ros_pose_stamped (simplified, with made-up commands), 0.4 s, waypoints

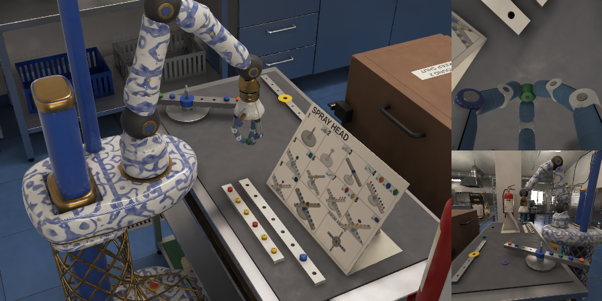R 389 -41 134, 1 -3 -100, -21 98 -3, 16, tips 0 -15 147, 15 8 146, -14 8 147. Base. Camera -294 -1322 1206, 34 72 -61, 90 -43 0
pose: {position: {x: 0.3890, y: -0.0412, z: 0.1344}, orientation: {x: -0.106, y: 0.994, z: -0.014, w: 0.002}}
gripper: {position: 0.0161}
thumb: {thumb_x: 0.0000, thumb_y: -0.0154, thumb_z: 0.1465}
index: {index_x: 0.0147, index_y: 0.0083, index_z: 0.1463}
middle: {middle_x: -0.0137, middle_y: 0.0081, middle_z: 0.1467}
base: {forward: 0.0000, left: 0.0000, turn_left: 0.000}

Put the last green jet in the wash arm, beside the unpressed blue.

pose: {position: {x: 0.4040, y: 0.1054, z: 0.1335}, orientation: {x: -0.189, y: 0.982, z: -0.011, w: -0.001}}
gripper: {position: 0.0017}
thumb: {thumb_x: 0.0000, thumb_y: -0.0089, thumb_z: 0.1438}
index: {index_x: 0.0066, index_y: 0.0034, index_z: 0.1423}
middle: {middle_x: -0.0066, middle_y: 0.0031, middle_z: 0.1435}
base: {forward: 0.0000, left: 0.0001, turn_left: 0.000}
